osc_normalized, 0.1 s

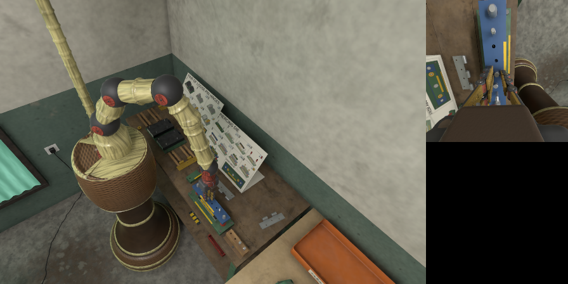R 396 -329 942, 0 0 -100, -98 -22 0, 19. Base. Camera 113 -937 2173, 29 58 -76, 91 -41 3

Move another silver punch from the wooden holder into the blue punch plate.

[0.002, 0.001, 0.020, 0.000, 0.000, 0.000, 0.71, 0.000, 0.000, 0.000]
